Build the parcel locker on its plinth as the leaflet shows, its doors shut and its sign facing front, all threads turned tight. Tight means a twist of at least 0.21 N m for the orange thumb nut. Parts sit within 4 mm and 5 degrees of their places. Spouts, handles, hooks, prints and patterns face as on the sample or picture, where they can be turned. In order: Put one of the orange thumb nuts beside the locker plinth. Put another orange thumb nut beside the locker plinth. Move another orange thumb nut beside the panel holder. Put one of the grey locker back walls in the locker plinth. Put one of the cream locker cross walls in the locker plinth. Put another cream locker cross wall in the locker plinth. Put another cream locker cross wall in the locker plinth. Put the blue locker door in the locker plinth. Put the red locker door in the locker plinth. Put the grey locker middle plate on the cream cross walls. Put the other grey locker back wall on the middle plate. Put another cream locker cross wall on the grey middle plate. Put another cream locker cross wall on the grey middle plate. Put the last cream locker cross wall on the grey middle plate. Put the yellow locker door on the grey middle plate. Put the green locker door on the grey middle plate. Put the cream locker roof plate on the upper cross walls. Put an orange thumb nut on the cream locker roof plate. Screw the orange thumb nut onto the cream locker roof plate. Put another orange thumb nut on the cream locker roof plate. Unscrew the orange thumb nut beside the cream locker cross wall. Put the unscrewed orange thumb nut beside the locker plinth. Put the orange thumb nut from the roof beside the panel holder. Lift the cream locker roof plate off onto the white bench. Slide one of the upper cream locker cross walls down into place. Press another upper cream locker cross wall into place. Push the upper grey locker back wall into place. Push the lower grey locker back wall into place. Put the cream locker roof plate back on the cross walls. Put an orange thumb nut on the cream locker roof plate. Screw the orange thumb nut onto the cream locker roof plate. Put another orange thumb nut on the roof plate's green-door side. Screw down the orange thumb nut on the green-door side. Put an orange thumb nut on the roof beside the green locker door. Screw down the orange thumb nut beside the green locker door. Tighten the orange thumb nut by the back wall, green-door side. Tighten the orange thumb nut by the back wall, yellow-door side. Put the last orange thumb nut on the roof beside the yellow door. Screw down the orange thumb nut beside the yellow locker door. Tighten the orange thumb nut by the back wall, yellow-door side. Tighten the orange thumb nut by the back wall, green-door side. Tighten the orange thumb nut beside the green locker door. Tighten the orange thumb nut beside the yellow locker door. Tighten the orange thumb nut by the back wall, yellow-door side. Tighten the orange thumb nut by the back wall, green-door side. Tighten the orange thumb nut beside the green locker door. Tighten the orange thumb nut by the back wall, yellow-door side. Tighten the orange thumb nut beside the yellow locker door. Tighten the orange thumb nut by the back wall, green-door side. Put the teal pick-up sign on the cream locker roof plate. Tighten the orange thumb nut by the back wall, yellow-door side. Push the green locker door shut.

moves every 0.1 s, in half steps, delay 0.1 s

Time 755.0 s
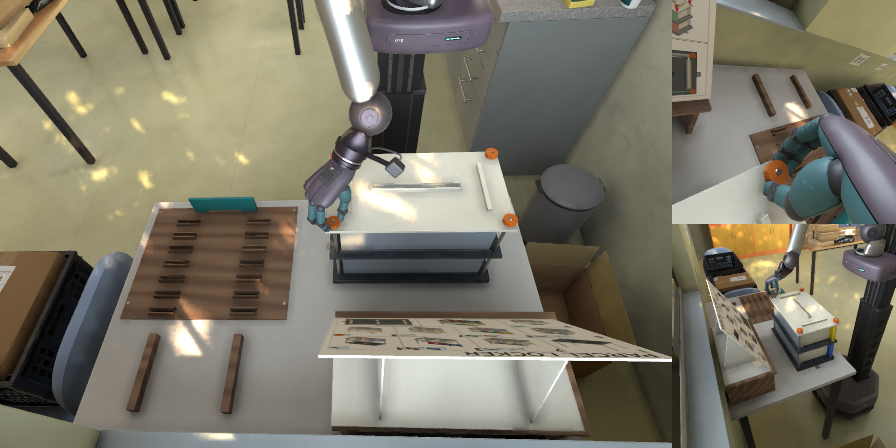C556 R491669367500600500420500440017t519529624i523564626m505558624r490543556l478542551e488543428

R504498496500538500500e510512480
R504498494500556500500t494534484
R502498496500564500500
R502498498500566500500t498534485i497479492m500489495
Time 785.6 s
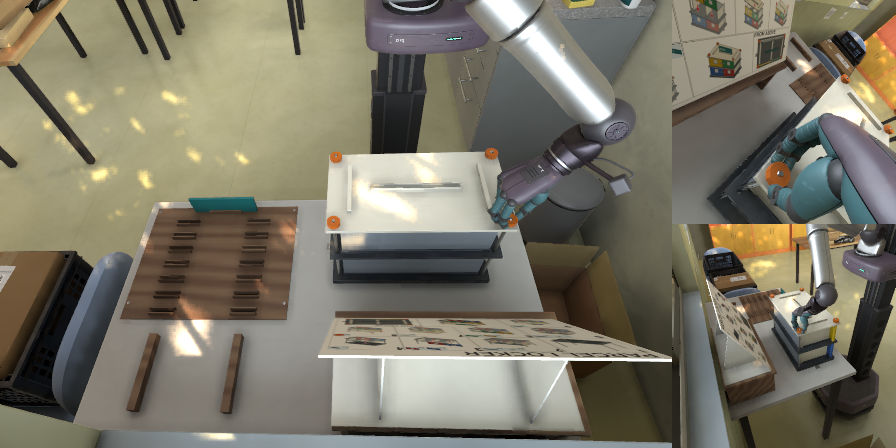C556 R581669364499600500403499475019t514528623i524562626m508562625r490543556l478542551e544562398

hold
hold
hold
Rt507532486
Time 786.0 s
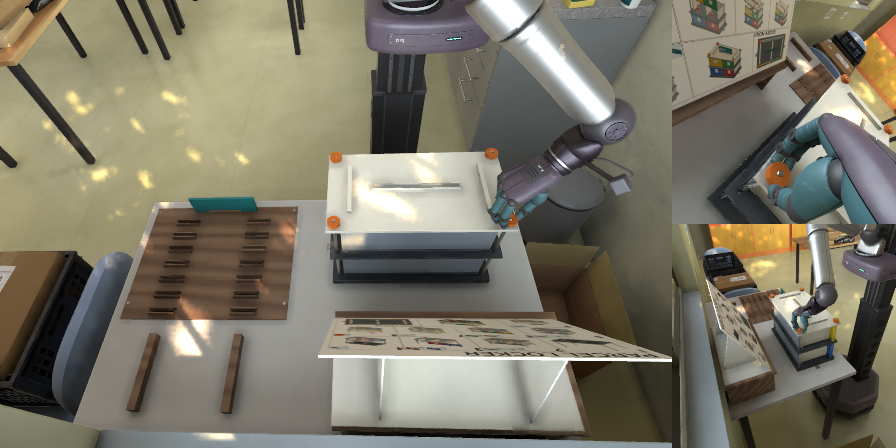C556 R581669364499600500403499475019t514528623i524562626m508562625r490543556l478542551e544562398

hold
hold
hold
hold
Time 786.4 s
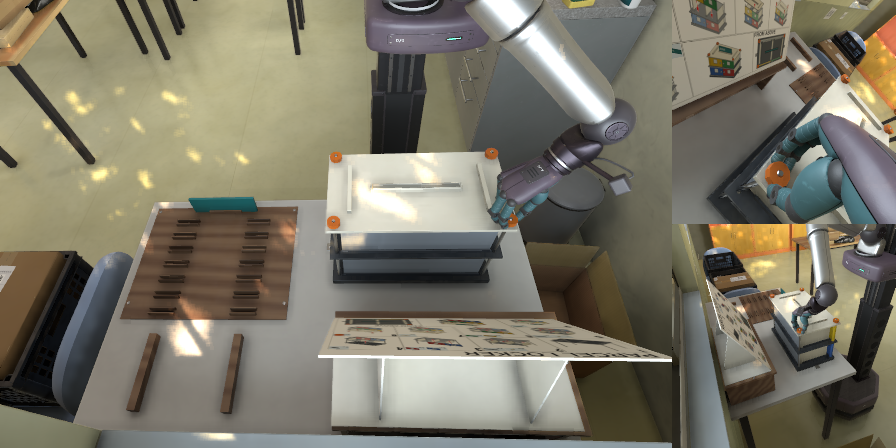C556 R581669364499600500403499475019t515528624i524562626m508561625r490543556l478542551e544562398

hold
hold
hold
hold
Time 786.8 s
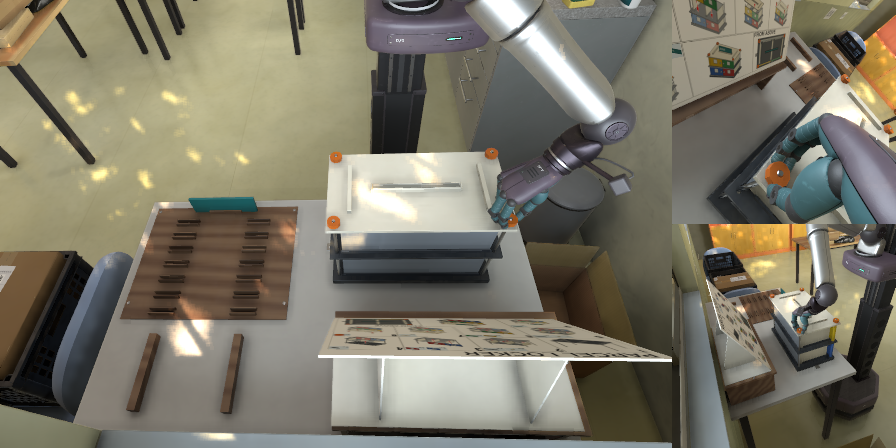C556 R581669364499600500403499475019t515528624i524562626m508561625r490543556l478542551e544562398

hold
hold
hold
hold
